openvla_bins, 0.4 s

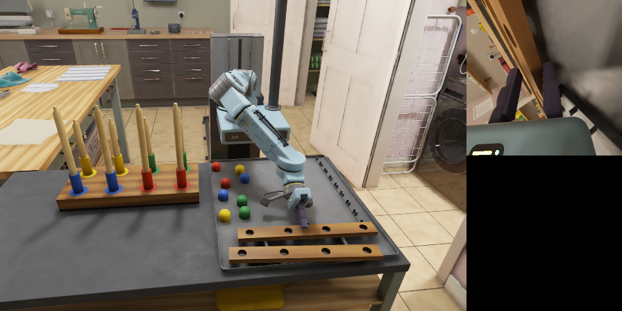R 188 198 867, 7 88 -47, -5 47 88, 28. Base. Camera 1478, 1 -87 -49

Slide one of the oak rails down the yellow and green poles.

128 128 127 128 128 128 0 128 128 128
